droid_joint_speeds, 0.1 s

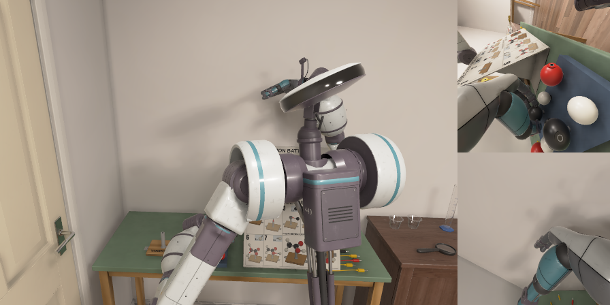R joints 80 25 -14 127 55 -100 105, 619 -55 710, 24 89 -38, 94 -31 -13, 119, tips 21 -14 152, 30 130 154, 6 130 155. L joints 2 34 -7 125 -115 54 76, 507 169 53, 74 -15 -65, 22 98 2, 33, tips 21 -32 153, 34 -86 155, 9 -85 154. Torso joints 521. Base. Camera -762 471 926, 92 -24 -32, -25 -97 1

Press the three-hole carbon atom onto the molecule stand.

[0.00, 0.00, 0.00, 0.00, 0.00, 0.00, 0.00, 0.00, 0.000, 0.000, 0.000, 0.000, 0.000, 0.000, 0.000, 0.000, 0.000, 0.00, 0.00, 0.01, 0.02, 0.00, 0.01, 0.02, 0.85, 0.005, -0.074, -0.020, -0.002, 0.032, -0.010, 0.001, 0.038, -0.014, 0.000, 0.000, 0.000, 0.00]
